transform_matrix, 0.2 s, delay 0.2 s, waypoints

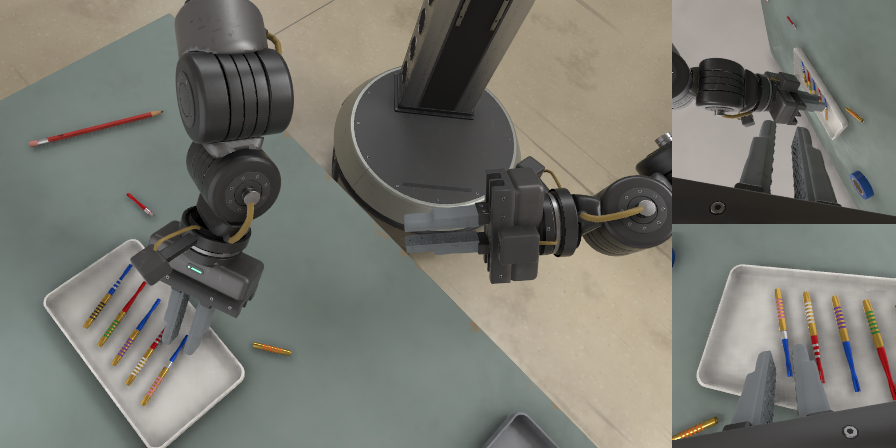R 746 -489 30, 59 -24 -77, -38 -92 0, 16. L 646 -249 141, 6 -97 -25, 55 24 -80, 16. Camera 875 -381 636, -42 9 -90, -4 99 11
right matrix: 0.711 -0.382 0.591 0.746 -0.296 -0.924 -0.241 -0.489 0.638 -0.004 -0.770 0.030; gripper: 0.016
left matrix: -0.834 0.549 0.062 0.646 0.087 0.242 -0.966 -0.249 -0.545 -0.800 -0.249 0.141; gripper: 0.016

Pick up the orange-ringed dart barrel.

right matrix: 0.745 0.111 0.658 0.745 0.066 -0.993 0.093 -0.479 0.664 -0.026 -0.747 0.071
left matrix: -0.963 -0.262 0.061 0.645 -0.123 0.227 -0.966 -0.249 0.239 -0.938 -0.251 0.141
